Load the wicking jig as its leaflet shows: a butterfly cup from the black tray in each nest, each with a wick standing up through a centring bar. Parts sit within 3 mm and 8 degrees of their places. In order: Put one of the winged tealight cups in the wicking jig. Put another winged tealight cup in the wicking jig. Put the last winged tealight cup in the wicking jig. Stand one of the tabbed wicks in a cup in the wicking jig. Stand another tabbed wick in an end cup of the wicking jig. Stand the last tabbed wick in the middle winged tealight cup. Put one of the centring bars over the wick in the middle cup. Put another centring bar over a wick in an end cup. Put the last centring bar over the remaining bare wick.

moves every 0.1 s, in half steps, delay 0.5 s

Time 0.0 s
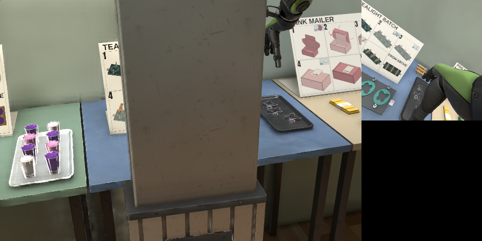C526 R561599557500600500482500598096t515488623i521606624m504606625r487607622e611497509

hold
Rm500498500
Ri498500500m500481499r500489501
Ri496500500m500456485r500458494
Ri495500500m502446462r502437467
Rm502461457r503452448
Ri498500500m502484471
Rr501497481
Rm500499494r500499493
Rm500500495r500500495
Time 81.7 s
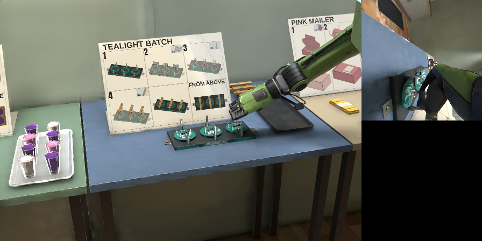C526 R536648557447570547426488434000t517538607i519551608m507543573r490540565e631567540

R500508500500504500500
R500506500
hold
hold
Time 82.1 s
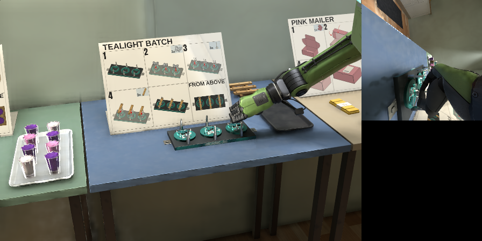C526 R536651557447569549424488436000t517538607i519551608m507543573r490540565e631570537

Ri500501499
Ri500502500m500500501r500500501
Rt500496500i499506500
Rt500489501i498511500
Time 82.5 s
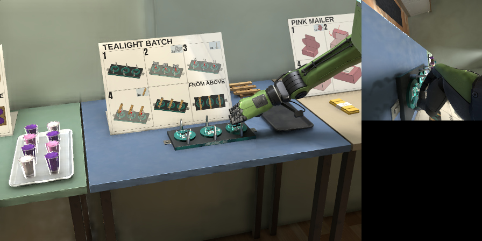C526 R536652557448569550423488437000t517538607i519551608m507543573r490540565e631572535

Rt501492501i499510500
Rt500496499
Rt500500499
hold
hold
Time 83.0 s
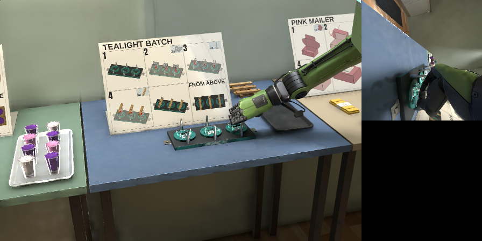C526 R536652557448569550423488437000t517536607i519556608m507543574r490540566e631572535

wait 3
R500490500499500498500
R500482500497498495500
R500474500497496495500
R500470504496494493500
R506468522499488494500
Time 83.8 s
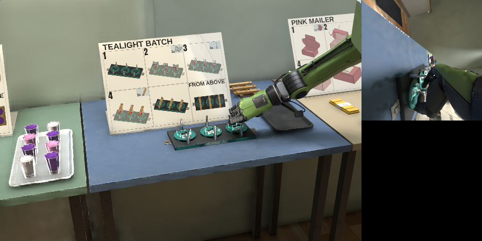C526 R536652557448569550423488437008t517531606i518564608m507543574r490540566e631572535

R511470542501484495500
R519480568502490492500
R527488586501500490500
R530496596499508491500
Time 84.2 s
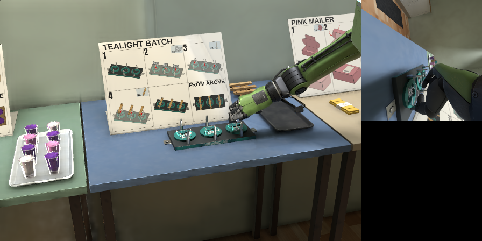C526 R536649557449571548424489436008t517531606i518564608m507543574r490540566e631568538

R530498598500516493500
R527500598501522495500
R523502591502526496500
R519508572502526499500
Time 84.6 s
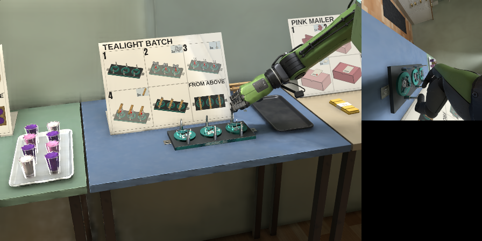C526 R539643568450574544428493431008t517531606i518564608m507543574r490540566e627555550

R515514554501526502500
R510520533501522502500
R507524517501518502500
R503522505502510503500
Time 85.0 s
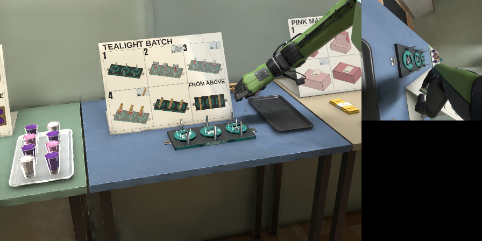C526 R545643585458577548422496438008t517531606i518564608m507543574r490540566e624553552

R500520500503504505500
hold
hold
R500500500
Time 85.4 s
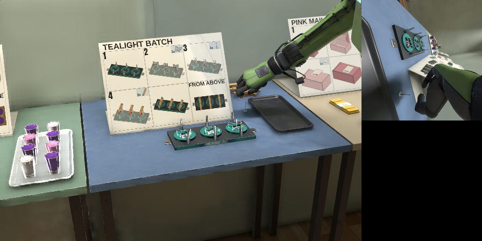C526 R549645598467577555412496452008t517530606i518564608m507543574r490540566e623557550

hold
hold
hold
hold
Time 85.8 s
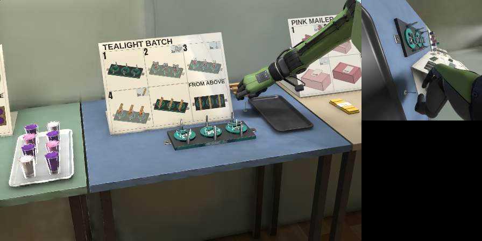C526 R549649599467575558410494456008t517530606i518564608m507543574r490540566e623562547

hold
R500510500503502501500
R502522499505504504500
R501526497505504504500
R499522498505502504500
R499518498505502504500
R500514500504502502500
hold
R500502500
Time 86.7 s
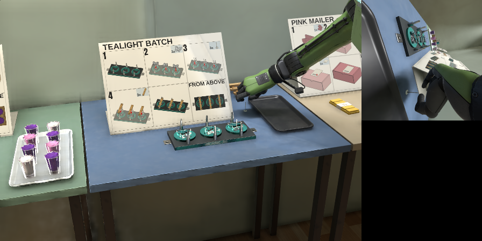C526 R549652599467573560410494458008t517530606i518564608m507543574r490540566e622566544

hold
hold
Rt500504500i500496500
Rt500505500i500495500
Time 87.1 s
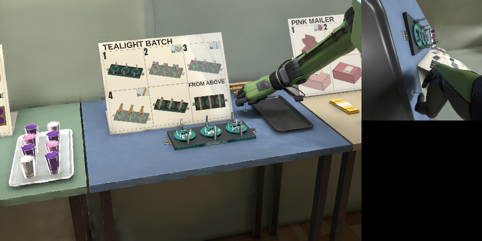C526 R549655599466571562409493459008t517530606i518564608m507543574r490540566e620570542

Ri500495500
Ri501495500
Rt500501500i501495500
Rt500501500i501495500
Rt500502500i500495500
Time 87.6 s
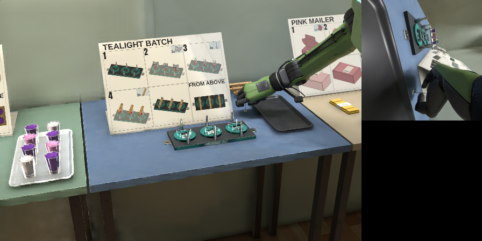C526 R549655599466571562409493459005t517533606i518562608m507543574r490540566e620570542

Rt500503500
Rt500503500
Rt500504500
Rt500505500
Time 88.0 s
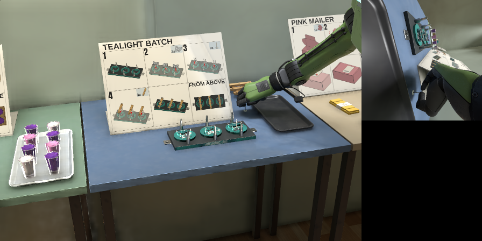C526 R549655599466571562409493459000t517536606i519555608m507543574r490540566e620570542

Rt500500499i500498499
Rr500500499
Rt501500499m499500499
hold
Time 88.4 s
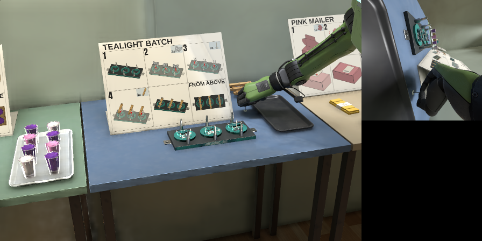C526 R549655599466571562409493459000t517539607i519552608m507543574r490540566e620570542

hold
R500490500499498498500
R500482500496498498500
R500480500495498496500
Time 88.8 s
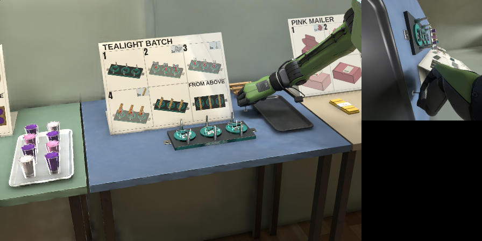C526 R549655599466571562409493459000t517539606i519551608m507543573r490540565e620570542

R499484498
R500490500
hold
R502498499500500500500
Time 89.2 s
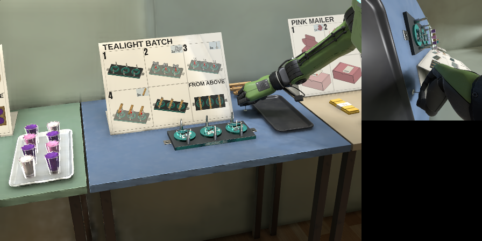C526 R549654599466572561410494458000t518539607i519551608m506543573r490540565e621568543

hold
hold
hold
hold
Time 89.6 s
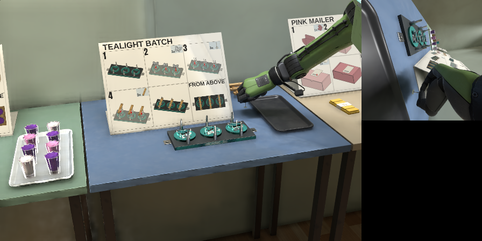C526 R549651599467573560410494457000t518539607i519551608m506543573r490540565e622565545

hold
R498490501499498498500
R497482499501494497500
R493472495502488496500
R488466488504482495500
R475462468504476495500
R462464446504472495500
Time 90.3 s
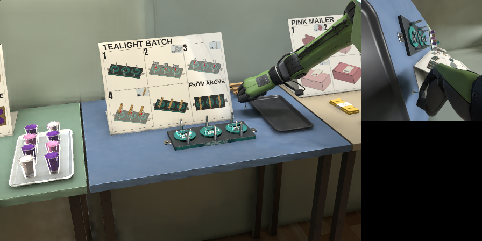C526 R549651599467573560410495457000t518539607i519551608m506543573r490540565e622564546

R449474424505478497500
R441484411504488502500
R437494404503498505500
R436498403504506507500
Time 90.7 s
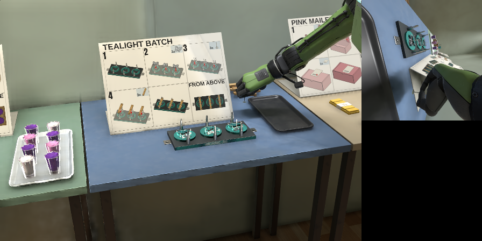C526 R547645597464573558414498448000t518539607i519551608m506543573r490540565e623559549

R436498403505512509500
R437500407504516507500
R439502415501518506500
R443508427499520503500
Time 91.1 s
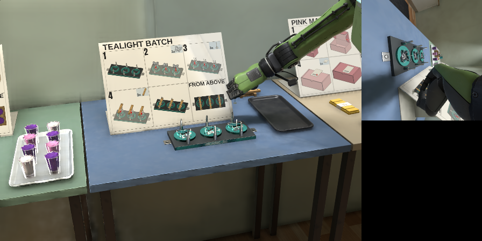C526 R536641581457572555422500438000t518539607i519551608m506543573r490540565e624555551

R460518447497518499500
R477526465495514496500
R493528483
R499522494499502498500
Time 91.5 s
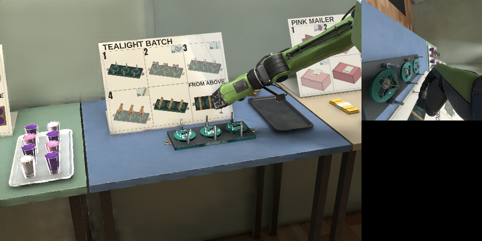C526 R521641560460567562415498447000t518539607i519551608m506543573r490540565e624573538

R502512499
R502504499
hold
hold
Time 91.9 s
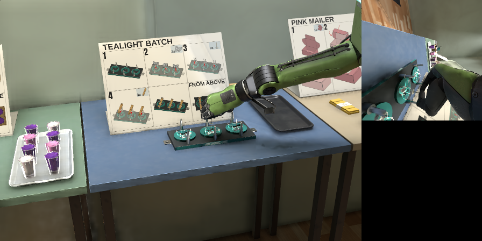C526 R515645552467569565410498456000t518539607i519551608m506543573r490540565e620584526

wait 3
R500502500502498499500
R500506500503498501500
R500512500503498501500
R500514500
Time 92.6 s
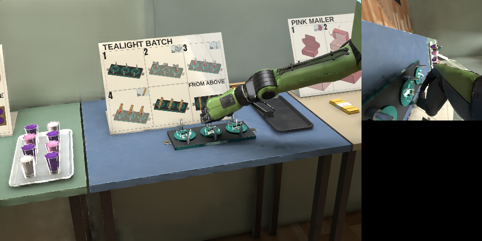C526 R516647552468569565410499456000t518539607i519551608m506543573r490540565e620585525

R500512500
R499508498
R500508500
R500508500
R500508500
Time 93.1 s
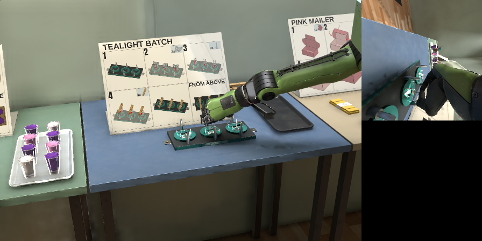C526 R516649552467568565411499455000t518539607i519551608m506543573r490540565e619586524

R500508500
hold
hold
hold
